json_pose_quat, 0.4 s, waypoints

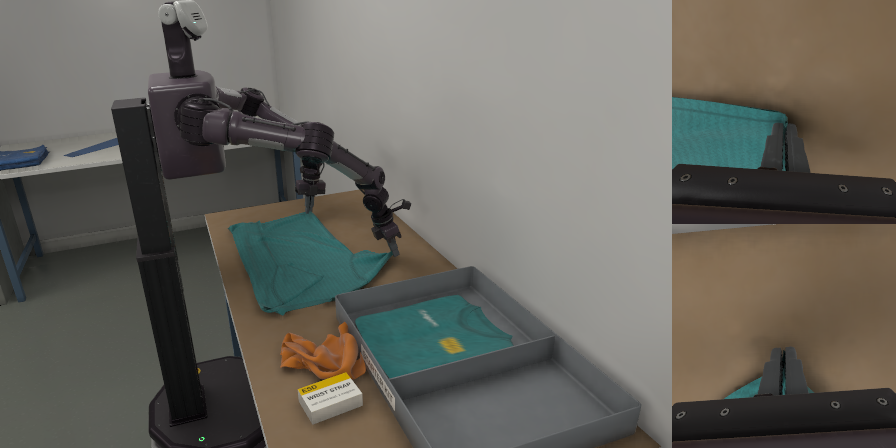R 634 -185 833, 30 1 -95, 2 -100 0, 3. L 463 286 832, -14 0 -99, 99 3 -14, 3. Base. Camera 14 -1662 1645, 25 88 -40, 95 -30 -5
{"right": {"position": [0.634, -0.185, 0.833], "rotation": [0.001, -0.988, -0.012, -0.154], "gripper": 0.003}, "left": {"position": [0.463, 0.286, 0.832], "rotation": [0.050, -0.695, -0.715, 0.051], "gripper": 0.003}, "base": [0.000, 0.000, 0.000]}

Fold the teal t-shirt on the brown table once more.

{"right": {"position": [0.636, -0.187, 0.839], "rotation": [0.003, -0.988, -0.013, -0.155], "gripper": 0.002}, "left": {"position": [0.486, 0.287, 0.834], "rotation": [0.052, -0.695, -0.715, 0.052], "gripper": 0.000}}
